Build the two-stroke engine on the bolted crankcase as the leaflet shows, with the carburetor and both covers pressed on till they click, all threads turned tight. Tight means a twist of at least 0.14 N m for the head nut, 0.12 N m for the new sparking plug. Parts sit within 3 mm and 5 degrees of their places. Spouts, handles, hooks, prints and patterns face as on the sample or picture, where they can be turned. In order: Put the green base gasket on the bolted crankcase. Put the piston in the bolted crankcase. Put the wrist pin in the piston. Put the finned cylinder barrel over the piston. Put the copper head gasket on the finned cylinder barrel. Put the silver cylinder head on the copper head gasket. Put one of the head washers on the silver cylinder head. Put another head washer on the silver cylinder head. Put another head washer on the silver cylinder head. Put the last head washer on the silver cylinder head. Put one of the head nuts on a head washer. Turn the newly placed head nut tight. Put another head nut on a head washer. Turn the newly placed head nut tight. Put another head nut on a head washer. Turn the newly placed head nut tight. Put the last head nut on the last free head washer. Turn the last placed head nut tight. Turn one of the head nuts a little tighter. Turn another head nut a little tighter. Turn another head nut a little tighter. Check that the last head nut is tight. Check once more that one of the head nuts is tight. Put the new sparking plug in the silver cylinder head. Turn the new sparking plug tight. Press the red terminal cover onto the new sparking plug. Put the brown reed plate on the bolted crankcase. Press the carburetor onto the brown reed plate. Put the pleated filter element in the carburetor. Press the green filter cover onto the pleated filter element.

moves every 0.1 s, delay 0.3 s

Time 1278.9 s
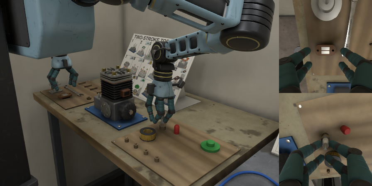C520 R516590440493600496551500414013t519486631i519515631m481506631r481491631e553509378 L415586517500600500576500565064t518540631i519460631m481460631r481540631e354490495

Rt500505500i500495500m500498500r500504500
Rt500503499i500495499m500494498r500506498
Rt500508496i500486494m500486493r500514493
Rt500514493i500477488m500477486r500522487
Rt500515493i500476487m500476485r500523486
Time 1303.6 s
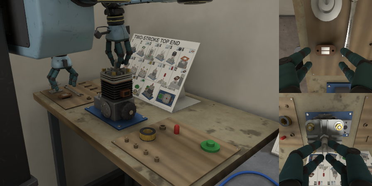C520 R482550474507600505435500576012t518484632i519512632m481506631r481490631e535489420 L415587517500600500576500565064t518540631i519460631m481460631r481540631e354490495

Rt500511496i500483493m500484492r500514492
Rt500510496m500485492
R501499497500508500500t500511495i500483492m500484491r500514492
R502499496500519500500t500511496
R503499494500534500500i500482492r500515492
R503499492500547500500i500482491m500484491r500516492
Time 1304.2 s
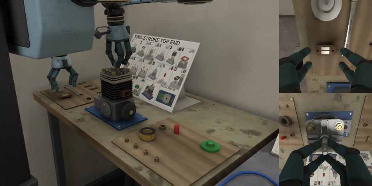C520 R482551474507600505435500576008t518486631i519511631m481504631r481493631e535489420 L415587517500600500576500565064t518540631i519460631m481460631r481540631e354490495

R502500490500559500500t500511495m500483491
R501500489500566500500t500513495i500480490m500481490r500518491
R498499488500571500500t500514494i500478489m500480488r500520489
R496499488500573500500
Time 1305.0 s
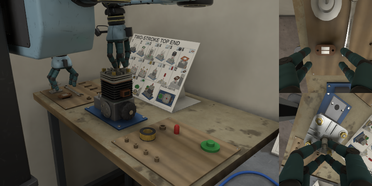C520 R483551469508600496543500590008t518487631i519510631m481504631r481493631e535491420 L415586517500600500576500565064t518540631i519460631m481460631r481540631e354490495

R489499498500573500500
R489500501500574500500e499511499
R490500503500574500500
R491500505500574500500
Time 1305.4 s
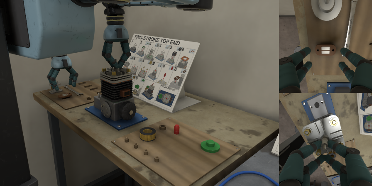C520 R480551466502600491597500525008t518487631i519510631m481503631r481493631e535493419 L415586517500600500576500565064t518540631i519460631m481460631r481540631e354490495

R492500508500574500500
R494500509500574500500
R496500510501574500500
R499500511501573500500
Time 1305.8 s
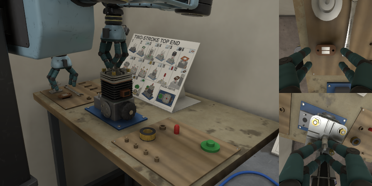C520 R476551467495600492582499442008t518487631i519511631m481503631r481493631e535496419 L415586517500600500576500565064t518540631i519460631m481460631r481540631e354490495

R502499511501573500500
R504500511500574500500
R506500509500574500500
R508500508501574500500
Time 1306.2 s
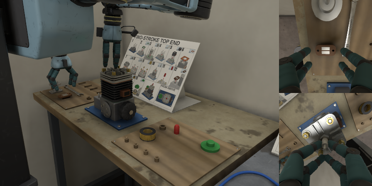C520 R474551470491600499508499400008t518487631i519511631m481503631r481493631e535498419 L415586517500600500576500565064t518540631i519460631m481460631r481540631e354490495

R510500506501574500500
R511500504501573500500
R511500501500569500500
R511500500500563500500
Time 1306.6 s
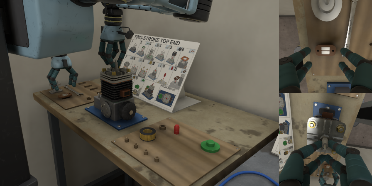C520 R475551474494600506429499430008t518487631i519511631m481503631r481493631e535500418 L415587517500600500576500565064t518540631i519460631m481460631r481540631e354490495

R509500498500552500500
R507500497500540500500
R504499497500525499500
hold
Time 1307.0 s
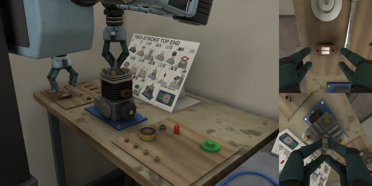C520 R479551476500600509400500505008t519487631i519511631m481503631r481493631e534501418 L415587517500600500576500565064t518540631i519460631m481460631r481540631e354490495

R501500498500504500500
R501500498500501500500
hold
hold
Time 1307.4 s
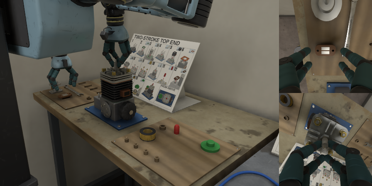C520 R480551475504600508409500540008t519487631i519511631m481503631r481493631e534502418 L415587517500600500576500565064t518540631i519460631m481460631r481540631e354490495

Rt500507497i500487494m500489494r500511494
Rt500501500i500499500m500499500r500501500
Rt500498500i500502500m500502500r500498500
Rt500496500i500504500m500504500r500496500
Rt500493500i500506500m500511500r500491500
Ri500506499m500511500
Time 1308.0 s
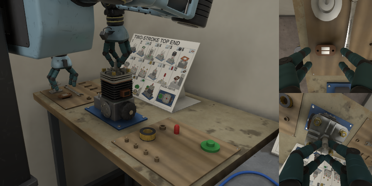C520 R481551475504600508409500541010t519486631i519512632m481505631r481492631e534502418 L415586517500600500576500565064t518540631i519460631m481460631r481540631e354490495

Rt500499500i500503499m500509500
Rm500505500r500497500
R499499499500496500500
R498499499500488500500
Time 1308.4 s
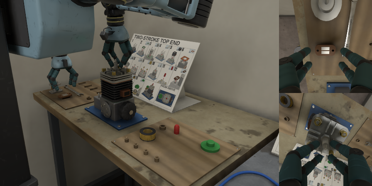C520 R481551475504600508409500541022t519480631i519518631m481514631r481484631e534502418 L415587517500600500576500565064t518540631i519460631m481460631r481540631e354490495

R497499499500476500500
R495499499501464500500
R493499499501453500500
R492499498501444500500
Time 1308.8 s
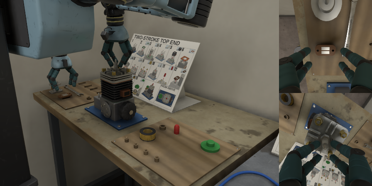C520 R480551475503600508406500534021t519482631i519518631m481518631r481482631e534502418 L415586517500600500576500565064t518540631i519460631m481460631r481540631e354490495

R491500497500438500500
R492500495500436500500
R492500493500435500500
R494499492500435500500
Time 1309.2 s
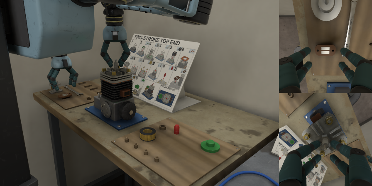C520 R478551475498600509402500478021t519482631i519518631m481518631r481482631e534501418 L415586517500600500576500565064t518540631i519460631m481460631r481540631e354490495

R495499491500434501500
R497499490500434501500
R498499489500434500500
R500500489500434500500
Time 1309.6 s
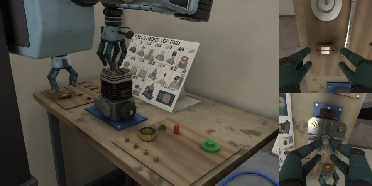C520 R475551473493600505445500416021t519482631i519518631m481518631r481482631e535499418 L415587517500600500576500565064t518540631i519460631m481460631r481540631e354490495

R501500489500436500500
R503499490500441501500
R504499491501448500500
R504499493501459500500
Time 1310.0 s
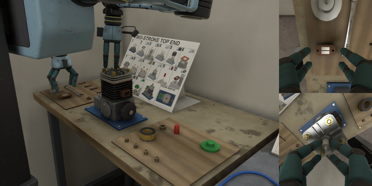C520 R474551470492600498520499402021t519482631i519518631m481518631r481482631e535498419 L415586517500600500576500565064t518540631i519460631m481460631r481540631e354490495

R503500495500471500500
R502500497500484500500
hold
hold
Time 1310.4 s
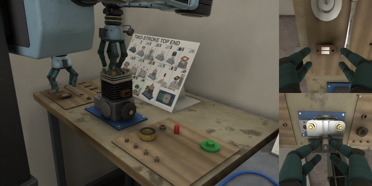C520 R476551468494600494571500430021t519482631i519518631m481518631r481482631e535496419 L415586517500600500576500565064t518540631i519460631m481460631r481540631e354490495

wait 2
R499499498
hold
R499499497
hold
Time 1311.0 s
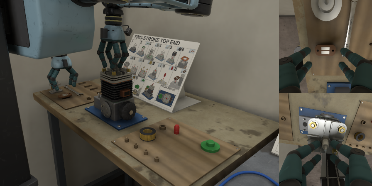C520 R476551468495600493577500437021t519482631i519518631m481518631r481482631e535496419 L415586517500600500576500565064t518540631i519460631m481460631r481540631e354490495

hold
hold
Rt500504500i500495500m500495500r500505500
hold
Rt500504500m500495500r500505500
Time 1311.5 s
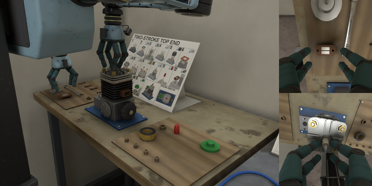C520 R476551467495600493577500437021t519482631i519518631m481518631r481482631e535496419 L415586517500600500576500565064t518540631i519460631m481460631r481540631e354490495

Rt500504500i500495500m500495500r500505500
Rt500504500i500495500m500495500r500505500
Rt500499500i500501500m500495500r500505500
R500500498t500499500m500495500r500505500
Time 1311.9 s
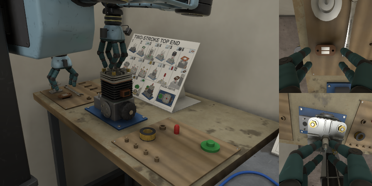C520 R476551467495600493577500437012t519486631i519514631m481513631r481487631e535496419 L415586517500600500576500565064t518540631i519460631m481460631r481540631e354490495

Rt500501500i500498499
Rt500515494i500476489m500480489r500520489
Rt500528484i500459472m500464471r500536471
R500499499500501500500t500535475i500452456m500457455r500543455
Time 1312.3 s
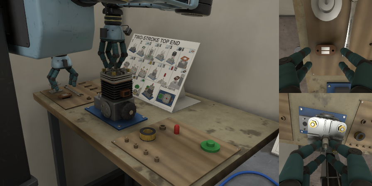C520 R476551467495600493577500437013t519486631i519515631m481507631r481492631e535496419 L415587517500600500576500565064t518540631i519460631m481460631r481540631e354490495

R499499500500509500500m500458456
R498499501500519500500
R498499503500532500500
R497499504500543500500
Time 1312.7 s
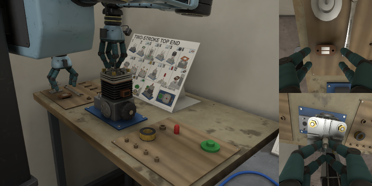C520 R475551467495600493577500436006t519489630i519511631m481504630r481496630e535496419 L415586517500600500576500565064t518540631i519460631m481460631r481540631e354490495

R498499506500553500500t500530480i500456462m500461463r500539463
R499499507501560500500t500533477i500453456m500458457r500542457
R500499508501564500500
R502499508501565500500
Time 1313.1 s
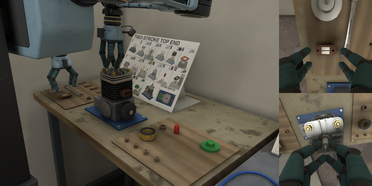C520 R474551469492600495546499411006t518489630i519511631m481504630r481496630e535497419 L415586517500600500576500565064t518540631i519460631m481460631r481540631e354490495

R503499507500562500500
R504499505500557500500
R505499503500546500500
R504499502500535500500
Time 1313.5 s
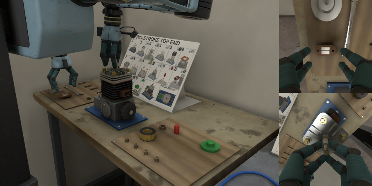C520 R474551472491600502474500403006t518489630i519511631m481504630r481496630e535498419 L415587517500600500576500565064t518540631i519460631m481460631r481540631e354490495

R503499500500521500500
hold
hold
hold
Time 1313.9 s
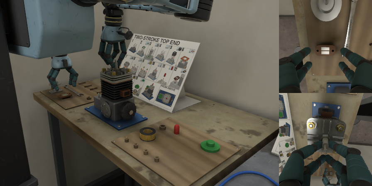C520 R475551474493600506429499429006t518489630i519511631m481504630r481496630e535499418 L415587517500600500576500565064t518540631i519460631m481460631r481540631e354490495

hold
R501499498501505499500
R502499498500510499500
R503499499500517500500
R503499499500521500500
